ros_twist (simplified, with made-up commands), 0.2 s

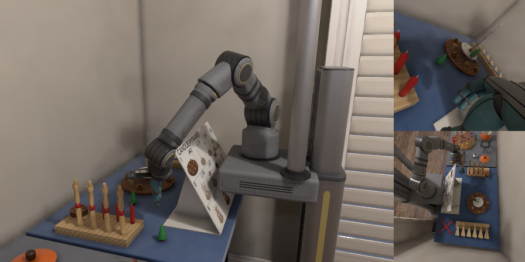R 341 284 111, 1 -1 -100, 40 -92 2, 38, tips 13 14 105, 20 65 105, 5 64 106. Base. Camera -5 1032 537, 27 -93 -25, -96 -28 0

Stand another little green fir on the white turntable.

twist: {linear: {x: -0.099, y: 0.118, z: -0.069}, angular: {x: 0.04, y: 0.04, z: 0.32}}
gripper: {position: 0.038}
thumb: {thumb_x: 0.000, thumb_y: 0.000, thumb_z: 0.000}
index: {index_x: 0.000, index_y: 0.000, index_z: 0.000}
middle: {middle_x: 0.000, middle_y: 0.000, middle_z: 0.000}
cmd_vel: {linear: {x: 0.000, y: 0.000}, angular: {z: 0.00}}
